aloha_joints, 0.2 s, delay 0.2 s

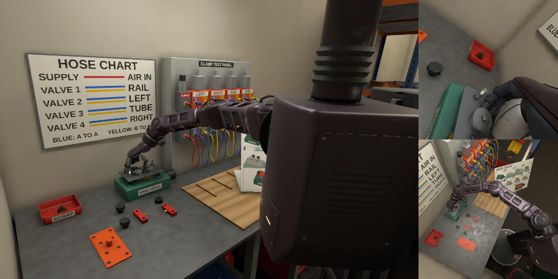R joints 73 69 -92 51 131 -48 -59, 513 -499 91, 0 3 -100, 93 38 1, 29, tips 13 16 105, 20 58 106, 5 57 105, -8 35 47, -18 35 43. Torso joints 727. Base. Camera 203 325 497, 4 -95 -30, -100 -5 4
[1.272, 1.203, -1.611, 0.882, 2.292, -0.838, -1.031, 0.35, 0.013, 0.016, 0.105, 0.020, 0.058, 0.106, 0.005, 0.057, 0.105, -0.008, 0.035, 0.047, -0.018, 0.035, 0.043, 0.727, 0.000, 0.000, 0.000]

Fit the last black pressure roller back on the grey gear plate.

[1.465, 1.334, -1.756, 1.153, 2.093, -0.751, -0.689, 0.59, 0.013, 0.009, 0.105, 0.020, 0.069, 0.106, 0.005, 0.068, 0.106, -0.008, 0.034, 0.054, -0.018, 0.033, 0.047, 0.727, 0.000, 0.000, 0.000]
